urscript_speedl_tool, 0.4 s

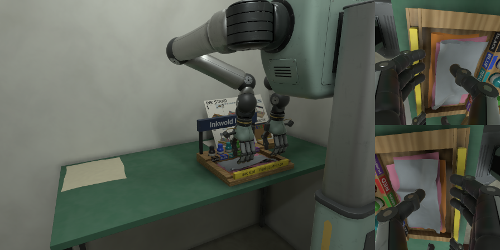R 363 397 999, -6 99 11, 42 12 -90, 40, tips 0 -30 145, 23 28 146, 0 28 147, -23 28 147. L 205 394 926, -6 99 12, -40 -14 90, 40, tips 0 30 145, 23 -28 146, 0 -28 147, -23 -28 146. Base. Camera 490, -1 26 97, 100 3 0

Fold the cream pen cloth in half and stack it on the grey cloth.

speedl(in_tool([-0.007, -0.013, -0.037, -0.11, 0.00, 0.00]), a=5) # right
rq_move(174) # right
set_thumb([0.000, 0.000, 0.000]) # right
set_index([0.000, 0.000, 0.000]) # right
set_middle([0.000, 0.000, 0.000]) # right
set_ring([0.000, 0.000, 0.000]) # right
speedl(in_tool([0.011, 0.009, -0.032, 0.11, -0.01, 0.00]), a=5) # left
rq_move(173) # left
set_thumb([0.000, 0.000, 0.000]) # left
set_index([0.000, 0.000, 0.000]) # left
set_middle([0.000, 0.000, 0.000]) # left
set_ring([0.000, 0.000, 0.000]) # left
set_base([0.000, 0.000, 0.000])
